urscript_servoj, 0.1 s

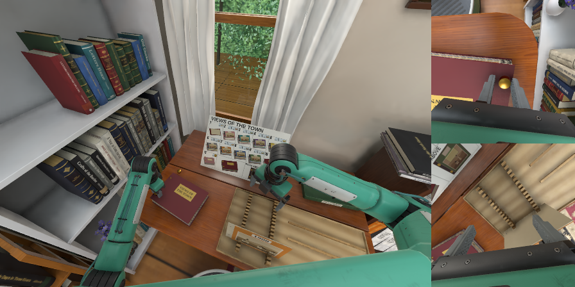R joints 36 50 -50 133 -118 105 -56, 401 -202 222, 1 0 -100, -84 -54 -1, 110. L joints 15 9 -12 98 11 -111 153, 537 244 63, -1 0 -100, 65 76 0, 31. Torso joints 739. Base. Head -6 45. Camera 137 18 776, 70 -9 -71, -10 -99 2
servoj([0.6217, 0.8655, -0.8672, 2.3195, -2.0631, 1.8404, -0.9734]) # right
rq_move(0) # right
servoj([0.2631, 0.1523, -0.2117, 1.7057, 0.1922, -1.9420, 2.6721]) # left
rq_move(184) # left
set_torso([0.739])
set_base([0.000, 0.000, 0.0000])
set_head([-0.1039, 0.7871])

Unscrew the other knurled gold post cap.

servoj([0.6211, 0.8662, -0.8672, 2.3195, -2.0638, 1.8392, -0.9740]) # right
servoj([0.2904, 0.2517, -0.3129, 1.7061, 0.3196, -1.9136, 2.3118]) # left
set_head([-0.1053, 0.7900])
